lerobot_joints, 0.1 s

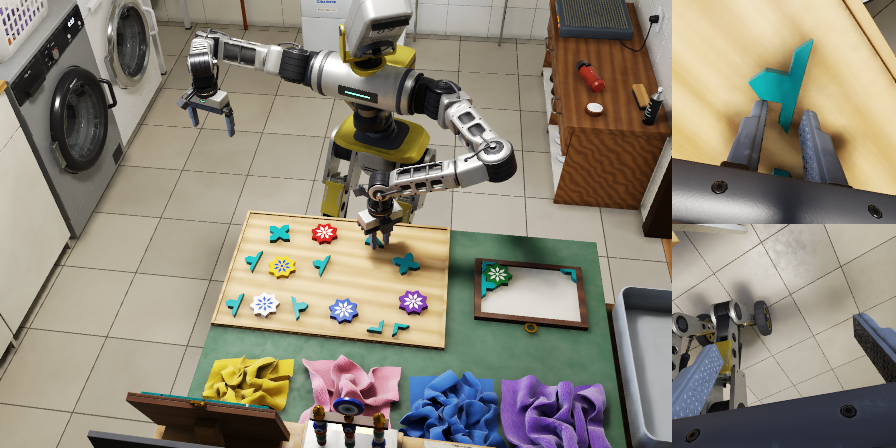R joints 126 94 -101 127 -76 111 -144, 280 -380 194, 0 0 -100, 0 -100 0, 110. L joints 99 47 -114 121 87 -72 -56, 364 173 27, 0 0 -100, -78 63 0, 28. Torso joints 365. Base. Camera 1533 637 1413, -62 -31 -72, -42 91 -3
{"right_j1.pos": 125.9, "right_j2.pos": 93.9, "right_j3.pos": -101.2, "right_j4.pos": 126.9, "right_j5.pos": -76.5, "right_j6.pos": 110.9, "right_j7.pos": -144.2, "right_grip.pos": 100, "left_j1.pos": 99.2, "left_j2.pos": 47.2, "left_j3.pos": -113.9, "left_j4.pos": 120.6, "left_j5.pos": 86.9, "left_j6.pos": -72.1, "left_j7.pos": -56.2, "left_grip.pos": 26, "t1.pos": 365.1, "forward.pos": 0.0, "left.pos": 0.0, "turn_left.pos": 0.0}

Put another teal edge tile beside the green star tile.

{"right_j1.pos": 125.9, "right_j2.pos": 93.9, "right_j3.pos": -101.2, "right_j4.pos": 126.9, "right_j5.pos": -76.5, "right_j6.pos": 110.9, "right_j7.pos": -144.2, "right_grip.pos": 100, "left_j1.pos": 99.2, "left_j2.pos": 47.2, "left_j3.pos": -113.9, "left_j4.pos": 120.6, "left_j5.pos": 86.9, "left_j6.pos": -72.1, "left_j7.pos": -56.2, "left_grip.pos": 0, "t1.pos": 365.2, "forward.pos": -0.2, "left.pos": 0.0, "turn_left.pos": 0.0}
